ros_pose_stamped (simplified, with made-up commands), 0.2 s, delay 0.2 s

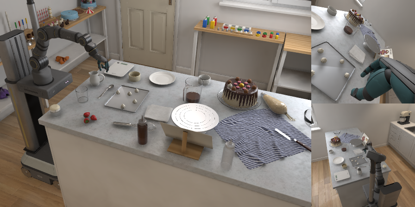R 601 -7 246, 0 0 -100, 100 -1 0, 20, tips 13 16 105, 12 62 105, 5 36 62. Base. Camera 1576 -1434 1162, -33 76 -57, 92 40 1
pose: {position: {x: 0.6008, y: -0.0074, z: 0.2457}, orientation: {x: -0.712, y: -0.702, z: 0.000, w: 0.002}}
gripper: {position: 0.0204}
thumb: {thumb_x: 0.0129, thumb_y: 0.0163, thumb_z: 0.1048}
index: {index_x: 0.0124, index_y: 0.0625, index_z: 0.1051}
middle: {middle_x: 0.0048, middle_y: 0.0362, middle_z: 0.0620}
base: {forward: 0.0000, left: 0.0000, turn_left: 0.000}

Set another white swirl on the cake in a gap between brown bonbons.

pose: {position: {x: 0.6007, y: -0.0071, z: 0.2458}, orientation: {x: -0.712, y: -0.702, z: 0.001, w: 0.001}}
gripper: {position: 0.0203}
thumb: {thumb_x: 0.0126, thumb_y: 0.0159, thumb_z: 0.1048}
index: {index_x: 0.0122, index_y: 0.0624, index_z: 0.1050}
middle: {middle_x: 0.0047, middle_y: 0.0361, middle_z: 0.0621}
base: {forward: 0.0152, left: -0.0325, turn_left: 0.035}
